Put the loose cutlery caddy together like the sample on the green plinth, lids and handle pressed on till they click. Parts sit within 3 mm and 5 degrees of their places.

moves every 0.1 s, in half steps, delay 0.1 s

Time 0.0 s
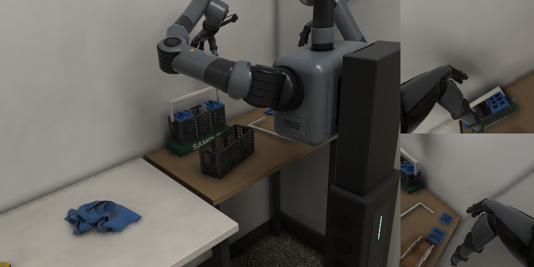C525 R612595660499600501434499576096t517487622i529606624m506607625r482607621e660623606 L498593626500600500565500424096t517513622i529394623m506393625r482393621e473563528

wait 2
Rr501490501
Rr504458495
Rr505436468
Rr504447448
Rr501474453
hold
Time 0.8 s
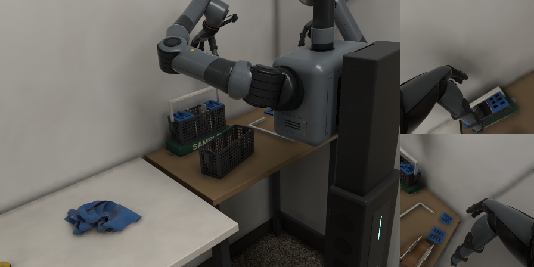C525 R612595660499600501434499576096t517487622i529606624m506607625r487544593e660623606 L498593626500600500565500424096t517513622i529394623m506393625r482393621e473563528

Rr500500492
Rr500500497
hold
hold
Re501498493 Le497496499
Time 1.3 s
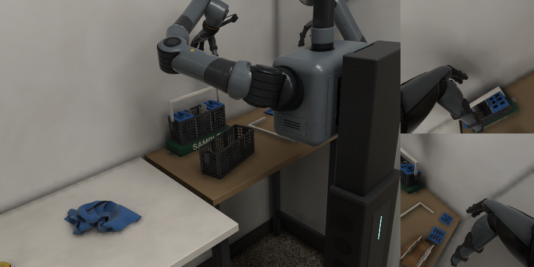C525 R612595660499600501434499576096t517487622i529606624m506607625r487540567e660623606 L498593626500600500565500424096t517513622i529394623m506393625r482393621e473563528

L500502500
Re500496487 Le497488499
R499502498e501494484 Le496486497
Re502490481 Le496484497
Re501490479 Le495484498
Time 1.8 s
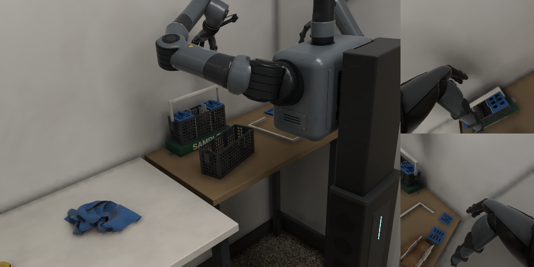C525 R612595660499600501435499576096t517487622i529606624m506607625r487540567e660622604 L498593626500600500565500424096t517513622i529394623m506393625r482393621e473560528

R502500499e502488477 Le495482498
Re504486476 Le495482498
Re503484474 Le496480497
Re502482472 Le495476498
Re501480470 L500502500e495476498
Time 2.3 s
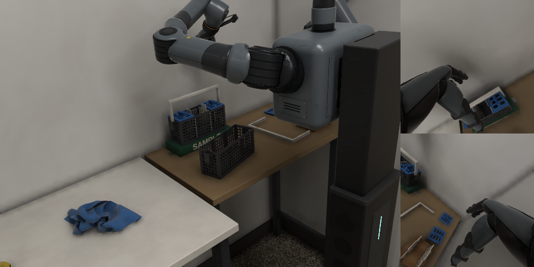C525 R612595660499600501434499576096t517487622i529606623m506607625r487540567e661618598 L498593626500600500565500424096t517513622i529394623m506393625r482393621e472555528

Re501480470 Le497476499
Re501480470 Le497478499
Re501478470 L499500498e497478499
Re501476470 Le497476499
R499498498e501474470 Le498476501
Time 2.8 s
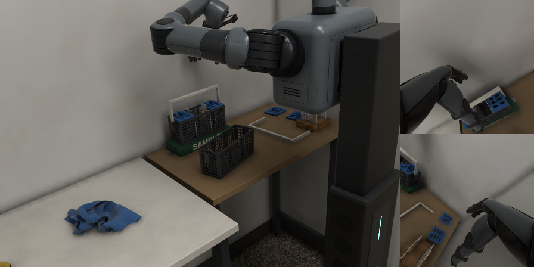C525 R612595660499600501434499575096t517487622i529606623m506607625r487540567e661612590 L498593626500600500565499424096t517513622i529394623m506393625r482393621e471548527

Re501474470 Le498476501
Re499474471 Le498478501
Re499472471 Le500478500
Re499470471 Le501476502
Re499470471 Le501476502
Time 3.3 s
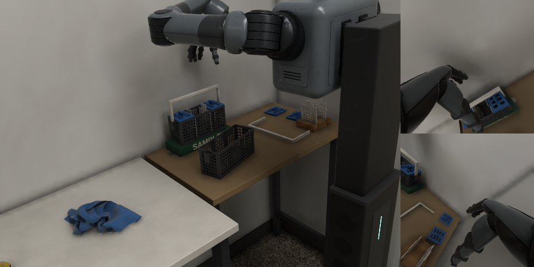C525 R612595660500600501434499575096t517487622i529606623m506607625r487540567e661605582 L498593626501600500565500424096t517513622i529394623m506393625r482393621e470542527

R502498499e499470474 Le501476502
Re500472478 Le501480502
Re500478482 Le501484502
Re497482486 Le501486502
Re498484487 L498498501e501488502
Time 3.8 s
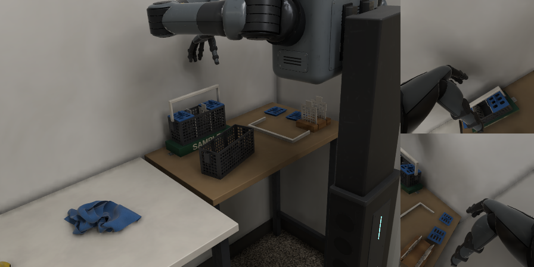C525 R612595660500600501434499575096t517487622i529606623m506607625r487540567e661597575 L498593625501600500565500424096t517513622i529394623m506393625r482393621e470536528

Le500490500
hold
hold
hold
hold
R482512495500494500500t500503501i500498501m500497500 L487506482
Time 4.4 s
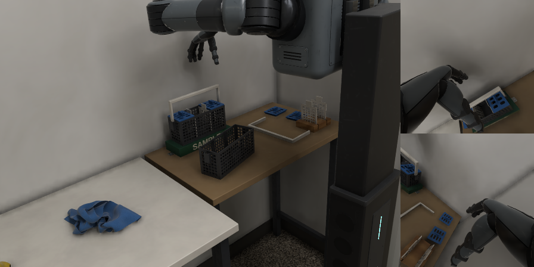C525 R612595660500600501434499575096t517487622i529606623m506607625r487540567e661595573 L498593626501600500565500424096t517513622i529394623m506393625r482393621e471534528

R467528492500484500500t500508502i499492501m500492500 L470516461500502500500
R459540484500466500500t500512502i499489501m500488500 L454526438500506500500
R458548478500448500500t500510501i499489500m500488500 L445534420500510500500
R465552475501438502500t500511500i499489500m500488500 L443542405500512500500
R475550472501436502500t500510500i499488500m500488500 L447544399499514498500
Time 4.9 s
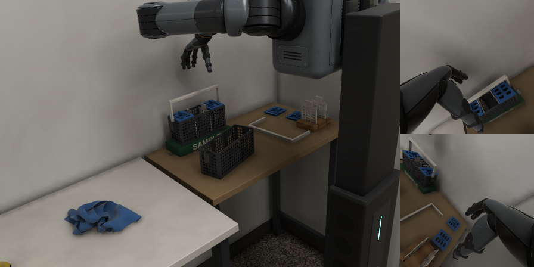C525 R604604657500600500418500557081t517498624i528595625m506596625r487540567e661595573 L489598613500600500562500421096t517513622i529394623m506393625r482393621e464535514

R483552470498434501500t500510500i499488500m500488500 L452544397497516499500
R489552472498434501500t500511500i499488500m500488500 L456544397498516501500
R495552471501436502500t500510500i499494500m500489500 L462546394502514499500
R499552467500436500500t500509500i500495500m500495500 L465546390505514496500
R504552467500436500500t500498500i500499500m500499500 L467544387514512489500
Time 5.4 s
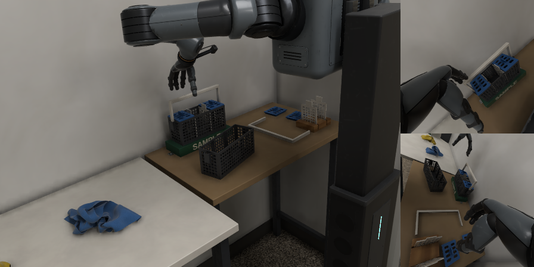C525 R599619649499600500400499497048t517513624i526578625m506578625r487540567e664592576 L476611585500600501550501413096t517513622i529394623m506393625r482393621e461533482

R508552467500436500500t500508499i499492499m500495499r500501498e498490519 L471546385525510483500
R515554466500440500500t500501500i500498500m500498500r500501500 L474546383532504480500
R516554470500448500500t500507499i500497499m500497499 L481546387532498478500
R513540480500466500500t500501500i500502500m500501500r500500501 L488536412524496481500
R505522493 L495526440516496488500
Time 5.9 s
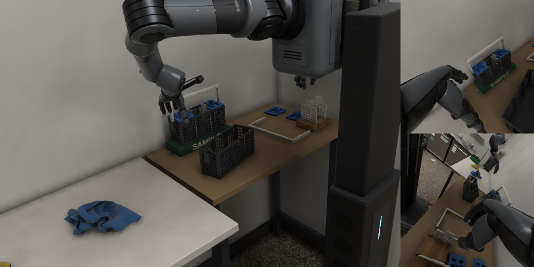C525 R602634639500600500418500443038t517519624i526573624m506573624r487541567e664589580 L470623554515596523545514412096t517513622i529394623m506393625r482393621e471524453

R502514499500496500500t500499500 L500522453513498489500
R503514496 L499520456513498489500e514506478
R503512496500498500500 L496520451515496490500
R501508497 L500532422520494486500
L503540396526492481500
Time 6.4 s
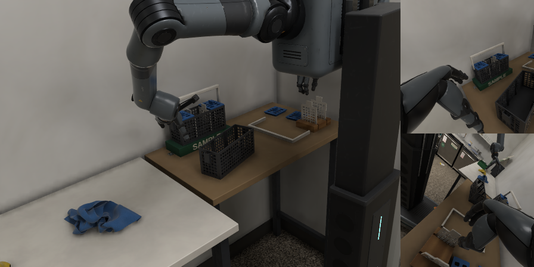C525 R604639638500600500422500437038t517520623i526574624m506574624r487541567e664589579 L469629540524589538549522416096t517513622i529394623m506393625r482393621e476525446

L507544392526492481500
L513540403519492484500
L514530429511496490500
L511520455
L507510477
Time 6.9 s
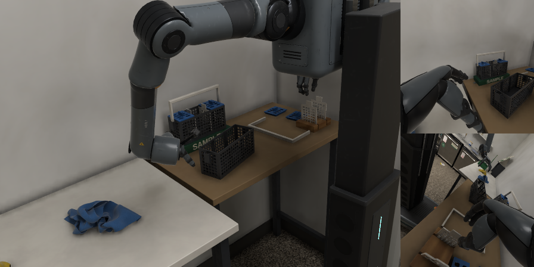C525 R603639638500600500422500437038t517519623i526574624m506574624r487541567e664589580 L472638515533576556558530425096t517513622i529394623m506393625r482393621e478530441

hold
hold
hold
hold
R498520496500502500500t500505500i500496500m500496500
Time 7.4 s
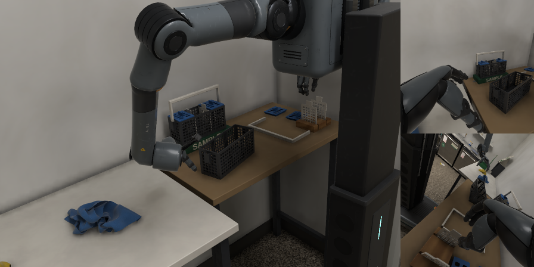C525 R603639638500600500422500437038t517519623i526574624m506574624r487541567e664589580 L473640512533576556558530425096t517513622i529394623m506393625r482393621e478530441

R497540495500504500500
R497544495500504500500t500505500m500496500
R498540496t500504500i500496500m500496500
R499538498t500504500i500496500m500496500
R500532500m500496500
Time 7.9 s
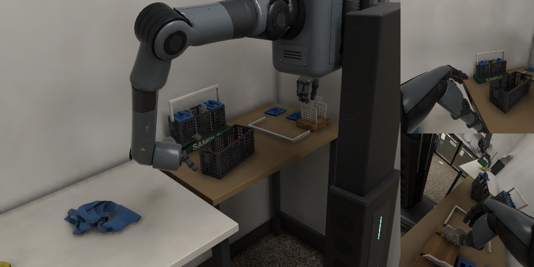C525 R603650637500600500421500439027t517525623i526569624m506568624r487541567e663591578 L473639512533576556558530424096t517513622i529394623m506393625r482393621e478530441

R500518500t500504500i500496500m500496500
Ri500496500m500496500
Rt500504500m500496500
Rt500504500i500496500m500496500
Rt500504500i500496500m500496500
